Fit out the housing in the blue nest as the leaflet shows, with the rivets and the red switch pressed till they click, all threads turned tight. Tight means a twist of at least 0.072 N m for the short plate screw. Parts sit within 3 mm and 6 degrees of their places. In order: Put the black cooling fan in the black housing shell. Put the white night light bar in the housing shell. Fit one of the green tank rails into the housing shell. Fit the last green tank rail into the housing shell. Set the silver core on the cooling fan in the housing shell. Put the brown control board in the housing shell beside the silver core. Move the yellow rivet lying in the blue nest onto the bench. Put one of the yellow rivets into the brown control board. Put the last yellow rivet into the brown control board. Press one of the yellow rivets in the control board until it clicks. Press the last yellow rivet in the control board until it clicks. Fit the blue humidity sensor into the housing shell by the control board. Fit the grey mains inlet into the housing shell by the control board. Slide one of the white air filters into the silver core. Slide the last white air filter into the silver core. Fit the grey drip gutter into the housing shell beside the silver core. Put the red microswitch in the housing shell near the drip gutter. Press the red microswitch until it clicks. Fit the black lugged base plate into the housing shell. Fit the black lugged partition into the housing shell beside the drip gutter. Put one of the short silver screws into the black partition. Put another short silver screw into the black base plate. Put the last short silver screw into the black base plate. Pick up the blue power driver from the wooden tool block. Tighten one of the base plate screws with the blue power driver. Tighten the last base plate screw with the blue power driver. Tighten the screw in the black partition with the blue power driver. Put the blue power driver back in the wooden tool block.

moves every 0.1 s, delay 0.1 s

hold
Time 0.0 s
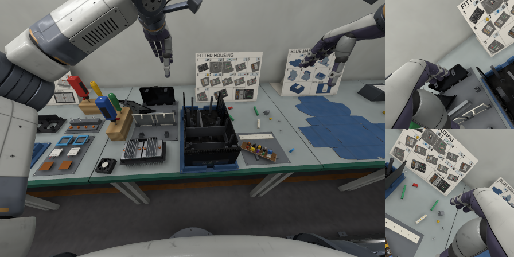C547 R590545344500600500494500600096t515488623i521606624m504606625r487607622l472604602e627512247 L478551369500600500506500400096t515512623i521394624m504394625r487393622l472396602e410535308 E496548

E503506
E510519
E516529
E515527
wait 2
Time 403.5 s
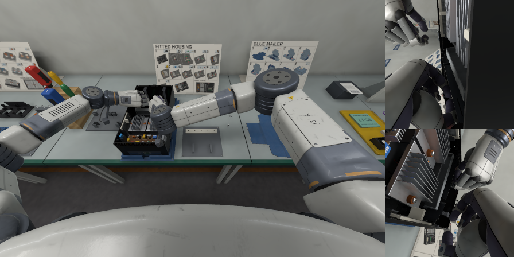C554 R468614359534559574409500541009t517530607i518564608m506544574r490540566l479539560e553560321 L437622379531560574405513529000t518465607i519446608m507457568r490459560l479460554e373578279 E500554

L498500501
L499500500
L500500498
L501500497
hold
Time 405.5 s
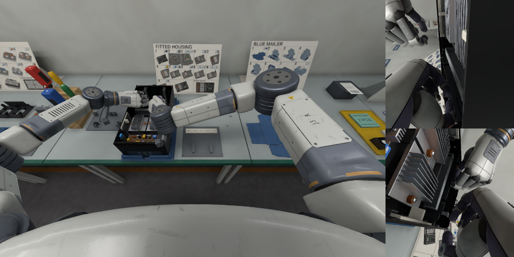C554 R468614359534559574409500541009t517530607i518564608m506544574r490540566l479539560e553560321 L437622379531560574405513529000t518465607i519446608m507457568r490459560l479460554e373578279 E500554

L498500502
L499500500
L500500499
L501500498
hold
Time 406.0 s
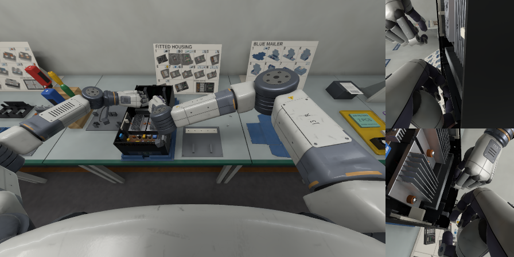C554 R468614359533559574409500541009t517530607i518564608m506544574r490540566l479539560e553560321 L437622379531560574405513529000t518465607i519446608m507457568r490459560l479460554e373578279 E500554

L500501500
hold
L500500500
hold
hold
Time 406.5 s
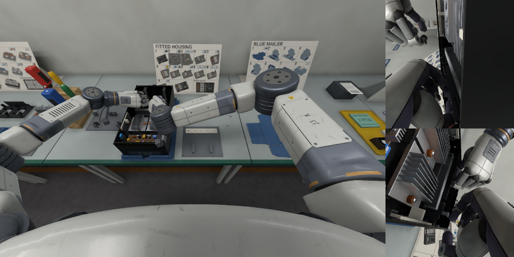C554 R468614359533559574409500541009t517530607i518564608m506544574r490540566l479539560e553560320 L437622379531560574405513529000t518465607i519446608m507457568r490459560l479460554e373578278 E500554

hold
L501500500
L501501500
hold
hold
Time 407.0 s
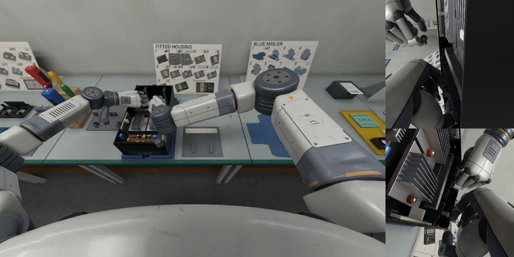C554 R468614359534559574409500541009t517530607i518564608m506544574r490540566l479539560e553560321 L437623379531560574405513529000t518465607i519446608m507457568r490459560l479460554e373578278 E500554

hold
Lt501498499i500501500
Lt500499500i500501500
Lt500502500i500498500
Lt500505502i500495500
Lt500509500i499489499m500500502r500500502l500500501
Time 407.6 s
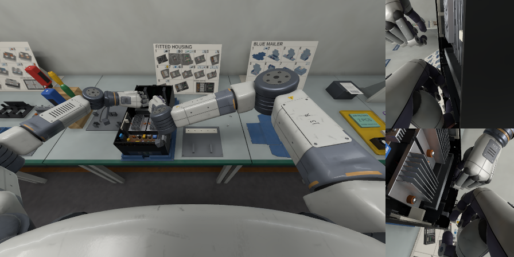C554 R468614359534559574409500541009t517530607i518564608m506544574r490540566l479539560e553560321 L437623379531560574405513529000t518465607i519445609m507457568r490459560l479460554e373578279 E500554

Lt500509500m500500504r500501503l500500502
Li499495500m500500505r500501504l500500503
Lt500499499i499499500r500501503l500500502
L500497500t500497499m500500503l500500502
L500491500r500500502
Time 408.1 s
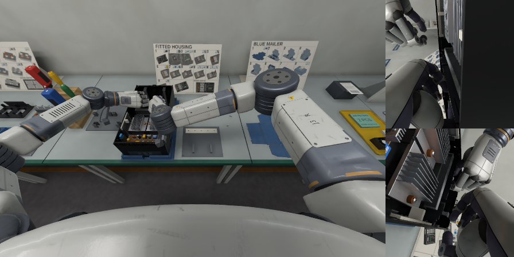C554 R468614359534559574409500541009t517530607i518564608m506544574r490540566l479539560e553560321 L437623379531560574405513529013t518474607i518435608m507457573r490460564l479460557e373578278 E500554

L500482500t500498500
L500475500l500501501e495486500
L499472500e495484501
L500473500
L500481500
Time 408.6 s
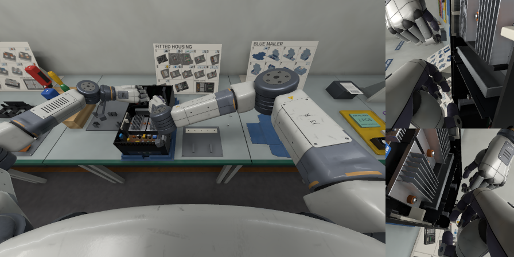C554 R468614359534559574409500541009t517530607i518564608m506544574r490540566l479539560e553560321 L437613379531560574405513529010t518471607i517435608m507457574r490460566l478461559e371574278 E500554

hold
hold
hold
hold
B500492500
B500477501
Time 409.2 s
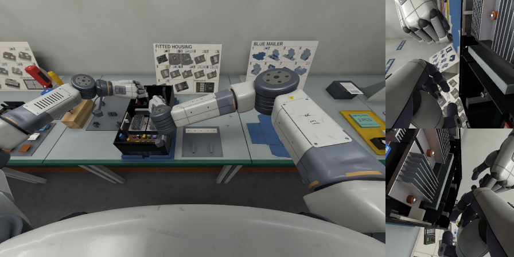C554 R468614359533559574409500541009t517530607i518564608m506544574r490540566l479539560e553560321 L437609379531560574405513529009t518471607i517435608m507457574r490460566l478461559e371572278 E500554

B500460502
B500448502
B500442502
R502500500 L502499500 B500442502
B500447502
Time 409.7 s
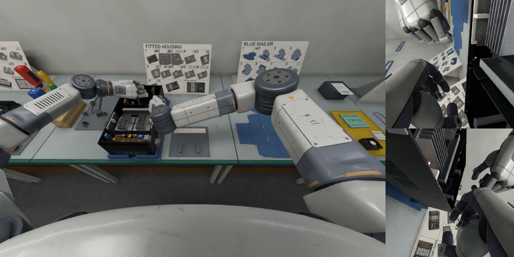C554 R468614360534559574409500541009t517530607i518564608m506544574r490540566l479539560e556560321 L437609379531560574405513529009t518471607i517435608m507457574r490460566l478461559e374572278 E500554

B500459502
B500474501
hold
hold
hold
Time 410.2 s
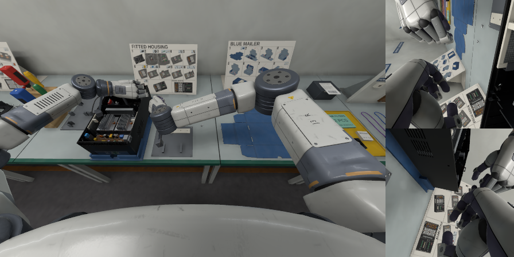C554 R468614359533559574409500541009t517530607i518564608m506544574r490540566l479539560e552560321 L437608379531560574405512529009t518471607i517435608m507457574r490460566l478461559e369572278 E500554

hold
hold
hold
hold
hold
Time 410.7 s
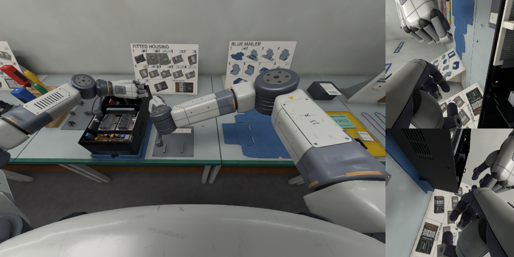C554 R468614359533559574409500541009t517530607i518564608m506544574r490540566l479539560e553560321 L437608379531560574405513529009t518471607i517435608m507457574r490460566l478461559e370572278 E500554

hold
hold
R512497496498500501500 L505501499498496500500i500501500
R524494493496500502500 L509504498496492500500
R539491489493500503500 L515506497494487500500
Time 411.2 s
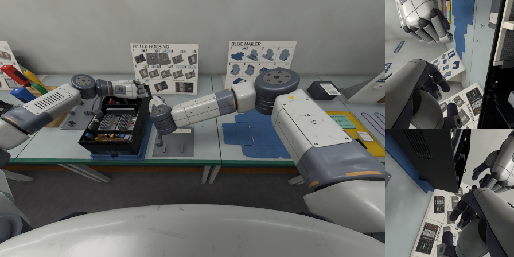C554 R469614359533559573409500541009t517530607i518564608m506544574r490540566l479539560e555560320 L438609379530561574405513528009t518470607i517435608m507457574r490460566l478461559e371571278 E500554

R548489487492500504500e553487495 L519507496493484500500
R552489485491500504500 L521507496492482500500e499479506
R551489485491500504500 L520508496492483500500
R544489487491500503500 L517505497494485499500
R537493489492500503500 L514507496494488499500
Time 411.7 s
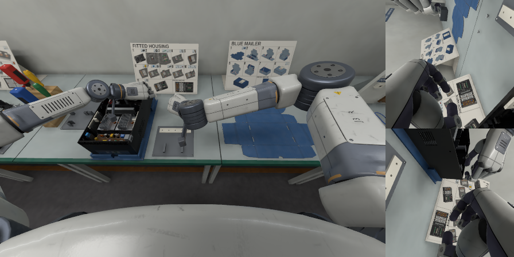C554 R491609352529570565409500541009t517530607i518564608m506544574r490540566l479539560e580554317 L445612377510570571401514500009t518470607i518436608m507457574r490460566l478461559e370564280 E500554

R532493491494500502500 L512504497495489499500e505485510
R535493490494501503500 L512505497494488500500e506499509
R541491488493501503500 L516507496493486500500
R548489487491500504500 L518507497493483499500
R553488486490500504500 L519507498492482498500
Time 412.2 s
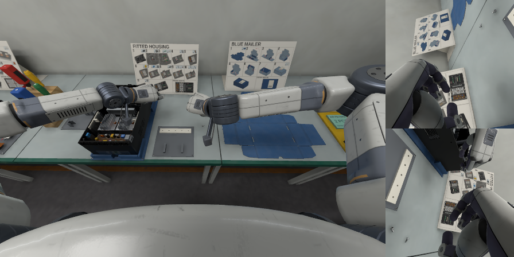C554 R510605346525579556409500541009t517530607i518564608m506544574r490540566l479539560e602550307 L452616375497576564403514478009t518470607i518436608m507457574r490460566l478461559e373559286 E500554

R555488485490500504500 L520508498492481498500
R555488484490500504500e548489444 L520508497493481497500
R555488484490500504500e543492440 L520508496493481497500
R555488484490500504500e538495437 L519508497493481497500
R555489484489500504500 L520509497493481496500
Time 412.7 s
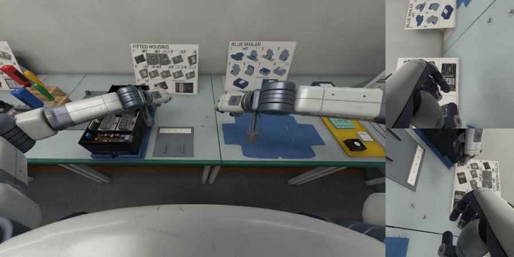C554 R536600338519588543409500541009t517530607i518564608m506544574r490540566l479539560e627546281 L461621373482584550416513448009t518470607i518436608m507457574r490460566l478461559e381571292 E500554

R555489485489500504500 L520509497493481496500
R555489486490501504500 L519508497493481495500
R555489485490500504500 L519509497494481495500
R554488485490500504500 L519509497494482495500e525511515
R555489485489500504500 L519509497494482494500e525510514
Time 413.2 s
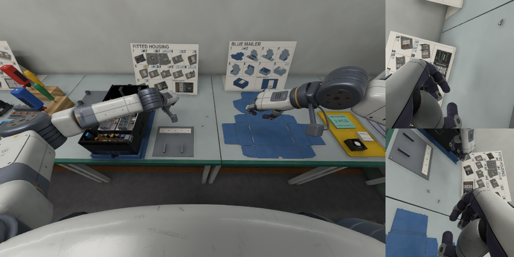C554 R563594329512595527409499541009t517530607i518564608m506544574r490540566l479539560e638549251 L470625371475591532439511422009t518470607i518436608m507457574r490460566l478461559e392579300 E500554

R555489485489500504500 L518508498495482494500
R556489485489500504500 L519509497496481493500
R555489485490500504500 L519509497496481493500
R553490485490500503500 L518509496496482493500
R548491487490500503500 L518509497497482493500
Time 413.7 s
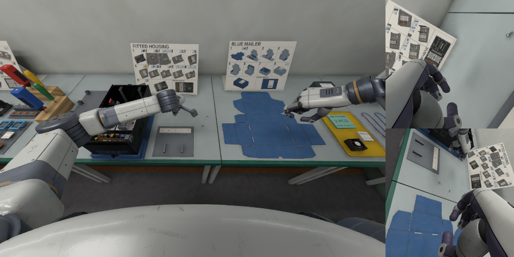C554 R590588321504599511409499541009t517530607i518564608m506544574r490540566l479539560e640554233 L480629369478596516468509406009t518470607i518436608m507457574r490460566l478461559e405585306 E500554

R538493490492500502500 L518509496497482493500
R527495493494500501500 L518510496498481492500
R513498497 L517509496498482492500e523511503
L518509496499482492500e523511502
R500500500 L518509496500482492500e524511501
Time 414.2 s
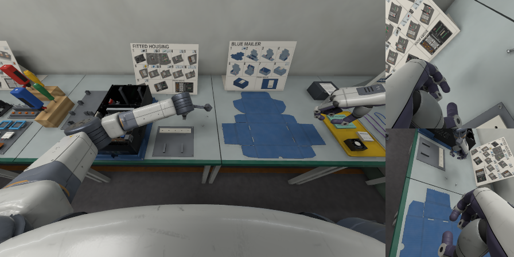C554 R606585315499600501409499541009t517530607i518564608m506544574r490540566l479539560e640554230 L488633367487599507497506400009t518470607i518436608m507457574r490460566l478461559e417592308 E500554

L518510495500481492500
L517509496501481492500
L517509495501482492500
L518509495501482492500
L517509495501482492500
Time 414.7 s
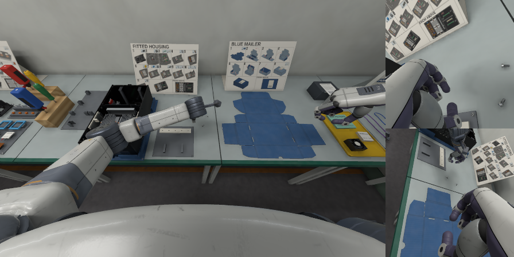C554 R607585315500600500409500541009t517530607i518564608m506544574r490540566l479539560e640554230 L498638364501600504532504405009t518470607i518436608m507457574r490460566l478461559e429598307 E500554

L518509495502482492500
L517510495502482492500
L517509495502482492500e523508495
L515508496501484493500
L512506496501487495500
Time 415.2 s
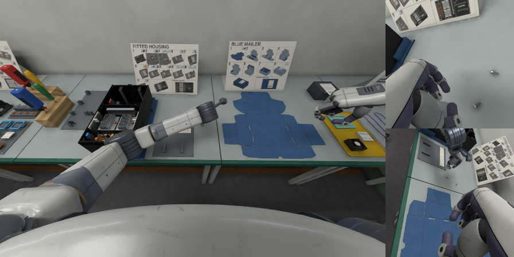C554 R607585315500600500409500541009t517530607i518564608m506544574r490540566l479539560e640554230 L507643362513599509560499420009t518470607i518436608m507457574r490460566l478461559e440604304 E500554

L508505497501491496500
L504502499
hold
L500500500
hold
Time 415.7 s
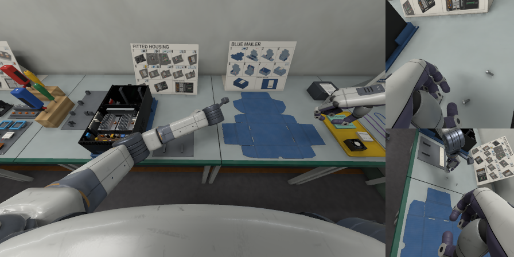C554 R607586315500600500409500541009t517530607i518564608m506544574r490540566l479539560e640554230 L511645361517598512570497429009t518470607i518436608m507457574r490460566l478461559e446606302 E500554

hold
L503505502500498500500
L507513505501495501500
L508517505501494501500
L506516503e509499501
L502515501e502497503
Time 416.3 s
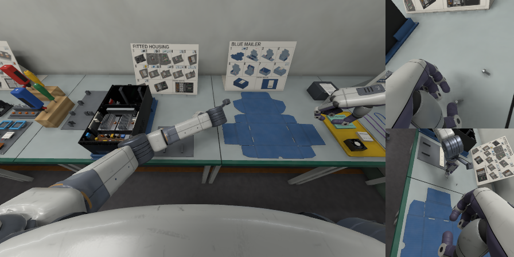C554 R607586315500600500409500541009t517530607i518564608m506544574r490540566l479539560e640554230 L513650362515598514574498433009t518470607i518436608m507457574r490460566l478461559e450607302 E500554

L500514500e499497503
L499514500e500498501
L500513500e500498501
L500509500e500498502
L500504500
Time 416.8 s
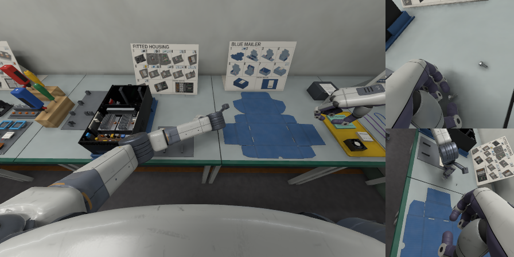C554 R607586315500600500409500541009t517530607i518564608m506544574r490540566l479539560e640554230 L514657363515598514574498433009t518470607i518436608m507457574r490460566l478461559e450605302 E500554

hold
hold
Lt500495500i501505500
hold
Li501505500
Li500505500
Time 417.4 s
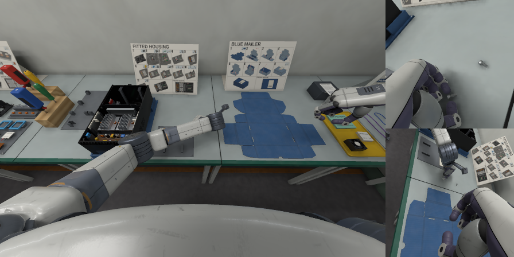C554 R607585315500600500409500541009t517530607i518564608m506544574r490540566l479539560e640554230 L514657363515598514574498433004t518467607i518440608m507457574r490460566l478461559e450605303 E500554

Lt500499500i500505500
Lt499498500i500505500
Lt500502500i500501500
Lt500499498i500502498m500500499r500500499l501500499
Lt501497498i501503498m500500497r500500497l501500497
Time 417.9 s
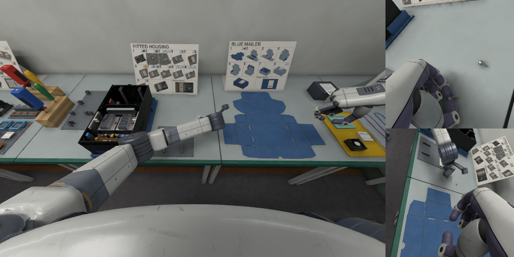C554 R607585315500600500409500541009t517530607i518564608m506544574r490540566l479539560e640554230 L514657363515598514574498433000t517465607i519445608m507457574r490460566l478461559e450605303 E500554

hold
Lm500500497r500500497l501500497
Lt500498500i500501500m500500497r500500497l500500498
L500501500m500500497l500499498
L500502500r499499498
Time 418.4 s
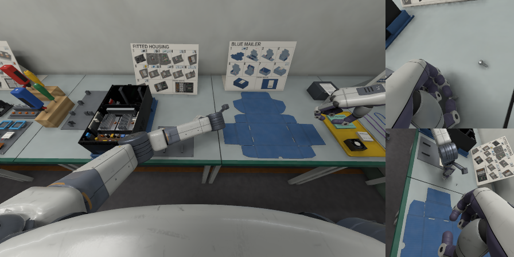C554 R607585315500600500409500541009t517530607i518564608m506544574r490540566l479539560e640554230 L514657363515598514574498433000t518465606i519445607m507457570r491460562l479461555e450605303 E500554

Li500502499e500497503
L500502500
L500501500
L500498500t500498499r500499500e499496503
L500495500t500497499i500503499m500499499r500499499e499494505
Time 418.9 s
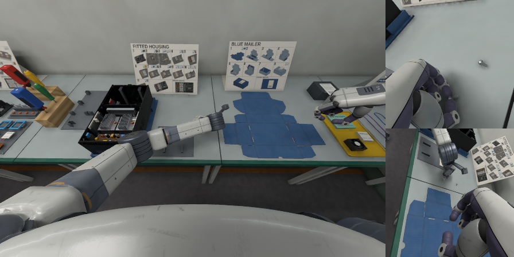C554 R607585315500600500409500541009t517530607i518564608m506544574r490540566l479539560e640554230 L514657363515598514574498433000t518465606i519445607m507457568r490459560l479460554e450604304 E500554

L500493501t500498499i500502499e499494505
L500492500e499496503
R500500500 L500489500e499496503
L500488500r500500501e499496503
L500492501m500500501
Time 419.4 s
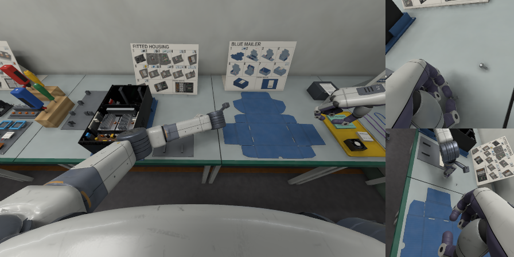C554 R607585315500600500409500541009t517530607i518564608m506544574r490540566l479539560e640554230 L514654362515598514574498433000t518465606i519446608m507456567r490459560l479460554e449602305 E500554

hold
L499500500
hold
hold
L500491500
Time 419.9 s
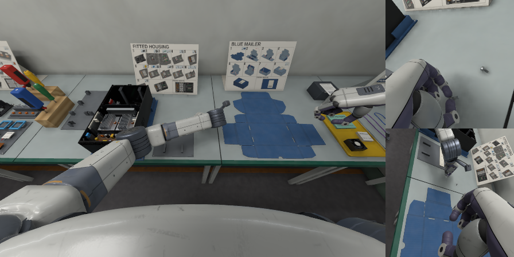C554 R607585315500600500409500541009t517530607i518564608m506544574r490540566l479539560e640554230 L514652363515598514574498433000t518465606i519445608m507456568r490459560l479460554e449601306 E500554

L500478500
L500461500
L500450500e498482512
L501443501e499477514
L500444500t501498500e501475514
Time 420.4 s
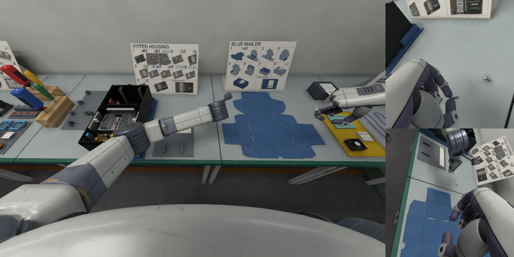C554 R607585315500600500409500541009t517530607i518564608m506544574r490540566l479539560e640554230 L514638362516598514574498433000t518465606i519445608m507456568r490459560l479460554e448597309 E500554

L501452500i501503499e501475513
L500463500m500500499e501474513
L500478500e499481509
hold
hold
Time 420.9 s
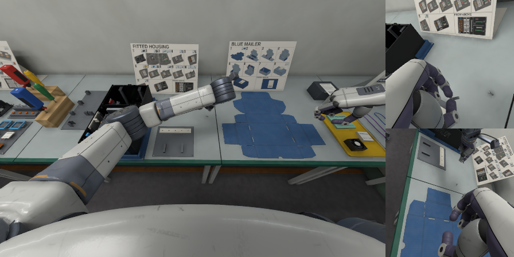C554 R607585315500600500409500541009t517530607i518564608m506544574r490540566l479539560e640554230 L514618363515598514574498433000t518465607i519446608m507456568r490459560l479460554e447585315 E500554

Lm500500501
hold
B500502500
B500508500
B500519500
B500532499
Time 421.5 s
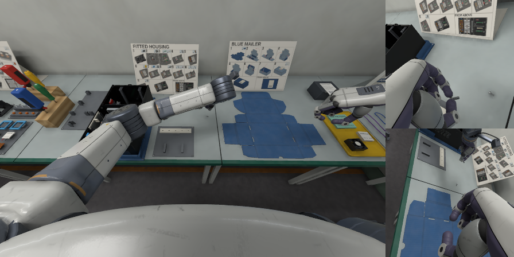C554 R606586315500600500409500541009t517530607i518564608m506544574r490540566l479539560e639554230 L513617363515598514574498433000t518465607i519446608m507456568r490459560l479460554e446585315 E500554

B501544499
B501554499
B500561499
B500566499
B500568499
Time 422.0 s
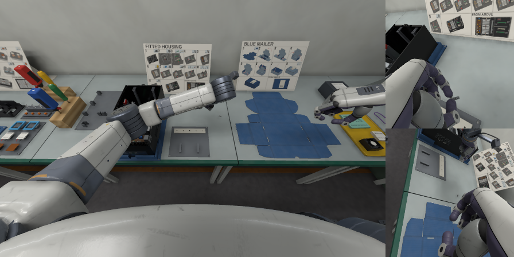C554 R606586315500600500409500541009t517530607i518564608m506544574r490540566l479539560e636554230 L513617362515598514574498433000t518465607i519446608m507456568r490459560l479460554e444585315 E500554

B500569499
B501567498
B501562498
B500556499
B500547500
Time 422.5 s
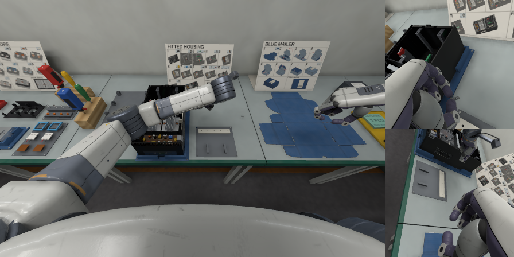C554 R607585315500600500409500541009t517530607i518564608m506544574r490540566l479539560e640554230 L514617363516598514574498433000t518465607i519446608m507456568r490459560l479460554e448585315 E500554

B500535500
B500524499
B500511499
hold
hold
